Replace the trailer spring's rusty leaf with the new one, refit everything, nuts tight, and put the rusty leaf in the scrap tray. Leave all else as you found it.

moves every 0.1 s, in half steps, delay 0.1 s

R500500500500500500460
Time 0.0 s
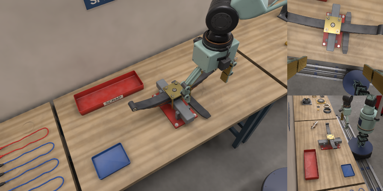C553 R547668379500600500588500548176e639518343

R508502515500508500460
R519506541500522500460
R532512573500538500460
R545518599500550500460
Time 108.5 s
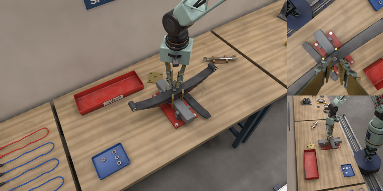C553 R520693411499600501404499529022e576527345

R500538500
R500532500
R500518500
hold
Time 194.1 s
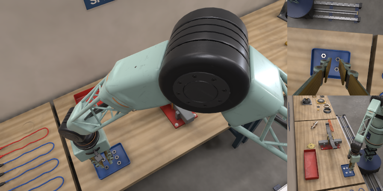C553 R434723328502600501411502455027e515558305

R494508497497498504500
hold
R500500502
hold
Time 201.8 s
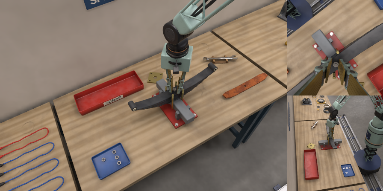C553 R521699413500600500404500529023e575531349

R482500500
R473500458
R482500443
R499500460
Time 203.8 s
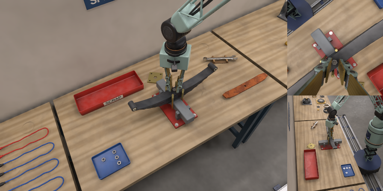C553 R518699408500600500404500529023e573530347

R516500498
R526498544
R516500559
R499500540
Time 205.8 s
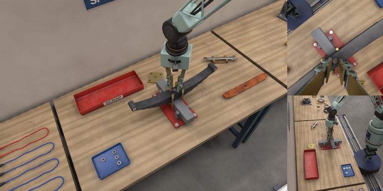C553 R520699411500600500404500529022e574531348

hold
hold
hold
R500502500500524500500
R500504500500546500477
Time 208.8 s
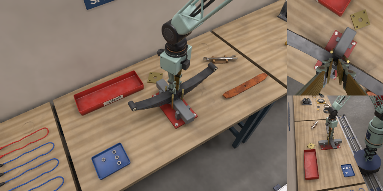C553 R520700411500600500574500567018e573531348

R500500500500526500500
hold
hold
R500500500500502500510
R500500500500502500505
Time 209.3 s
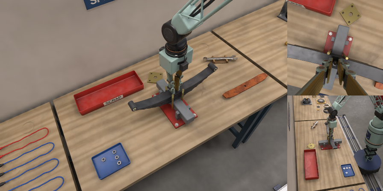C553 R520700411500600500582500558018e573531348

hold
hold
hold
hold
R500474500
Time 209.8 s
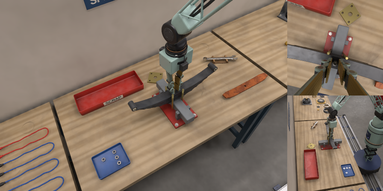C553 R520700411500600500582500557023e573531348

R499448504
R494438517500506500500
R482452540500516500540
R468478570498530500540
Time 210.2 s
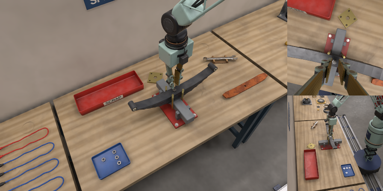C553 R518689415500600500585500553023e576528346

R458500597500542500540
R452530613500546500540
R453548611500546500540
R453560607502546502540
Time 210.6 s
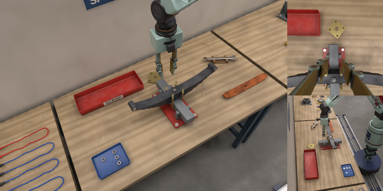C553 R509692436501600498597499523061e569542361

R453568605504544503540
R456574601506542503537
R459582595506540503500
R467590580506534503500
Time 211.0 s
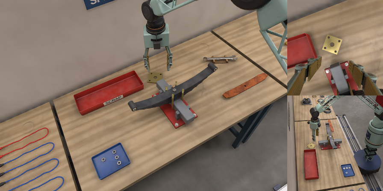C553 R500707457501600497600498492104e560564378

R473596565508526503500
R485584538508516503500
R494562515
R500532502
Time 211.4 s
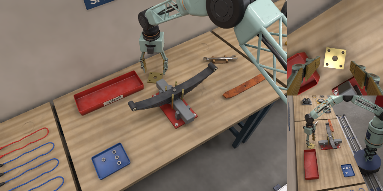C553 R496724466501600498598498479104e555579386

hold
hold
hold
R502524502
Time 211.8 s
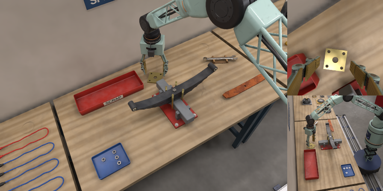C553 R496725466500600500598500479104e555578385

R502546502
R500550502
R500534500
R500520500
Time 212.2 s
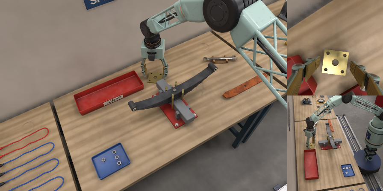C553 R496734466500600500598500479104e554583388

R500512500500500500460
R500504500500500500460
R500500500502500500460
hold
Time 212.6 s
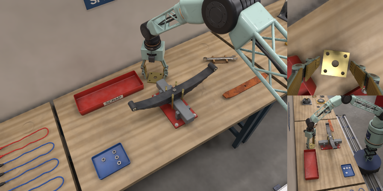C553 R496736466500600500598500479094e554584388

R500498500500500500460
R500500502500500500490
R500500500500500500490
R500500500500500500490
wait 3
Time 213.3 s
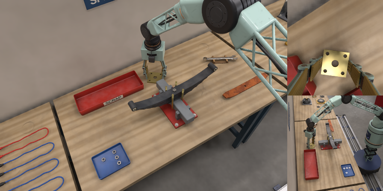C553 R496735466500600500598500479085e554584388

hold
R500492500
R500480500
R500460500
R500446500
R500436500
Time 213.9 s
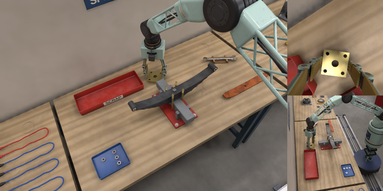C553 R496730466500600501598500479085e555580386

R500436500
R500438498
R502440498
R506436487498506500500
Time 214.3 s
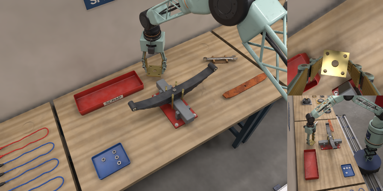C553 R496717466500600501598500479085e557573383

R512432473498512500500
R521428448500524500500
R533424424498534500500
R538424410498538498500
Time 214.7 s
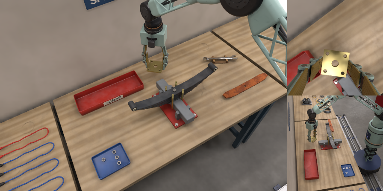C553 R500703458499600501594501466085e563557373

R541430407496540497500
R542442401494544497500
R545456395494546497500
R545474391494548497500
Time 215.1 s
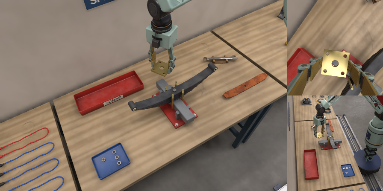C553 R508690437498600502579503438085e571537357

R547488391494548497500
R542500401494544497500
R536508416494538497500
R521522448494524497500
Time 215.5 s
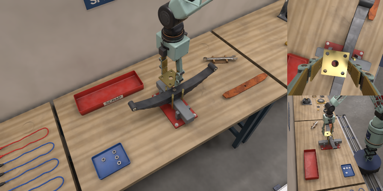C553 R518688415499600502553503415085e577526344

R509530479
R500524498
hold
hold
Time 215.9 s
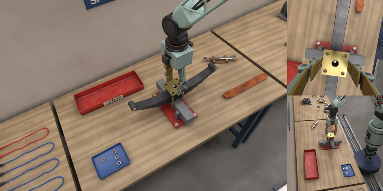C553 R520693411500600500547500412085e576528346

R500506498
R500516498
R500522500
R500520500
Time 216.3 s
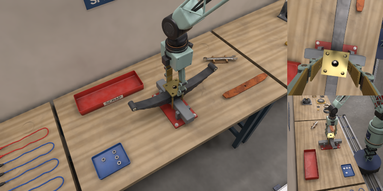C553 R520696411500600500547500412085e575529347

R500520500
R500518500
R500510500
hold
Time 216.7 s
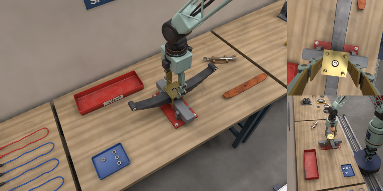C553 R520700411500600500547500412085e573531348

hold
R500502500500500500516
hold
hold
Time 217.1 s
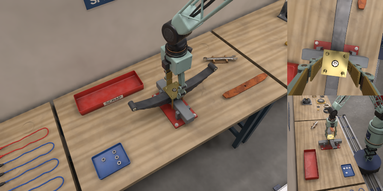C553 R520700411500600500547500412091e573531349

hold
hold
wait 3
R500472500
R498444498500500500460
